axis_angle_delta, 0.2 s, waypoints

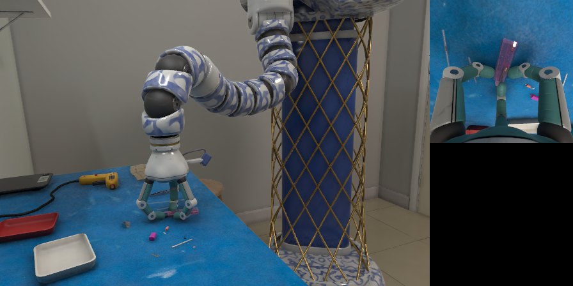R 808 -361 0, 1 0 -100, 99 17 1, 25, tips 0 -21 133, 18 10 133, -17 10 133. Camera 1402 -108 290, -95 -24 -20, -23 97 -4

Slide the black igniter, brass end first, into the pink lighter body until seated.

position: 0.0 0.0 0.2; gripper: 2.5; thumb: 0.0 0.0 -0.1; index: -0.1 -0.1 -0.1; middle: 0.1 0.0 -0.1
